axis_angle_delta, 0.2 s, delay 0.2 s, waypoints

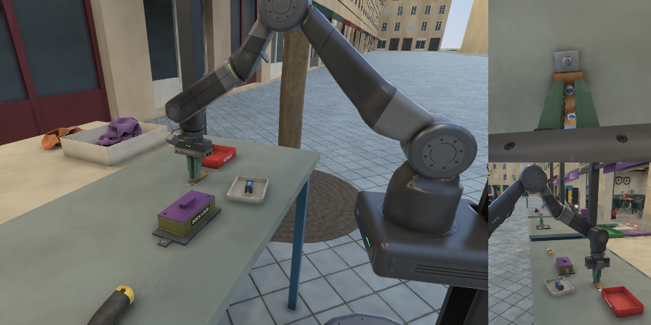R 661 -147 20, 1 0 -100, 97 -26 1, 10. Base. Camera 365 643 404, 16 -91 -38, -99 -17 0

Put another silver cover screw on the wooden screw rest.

position: 0.0 0.0 0.0; rotation: -0.33 0.23 -0.92 0.6; gripper: 2.0
base: 0.0 0.0 0.0
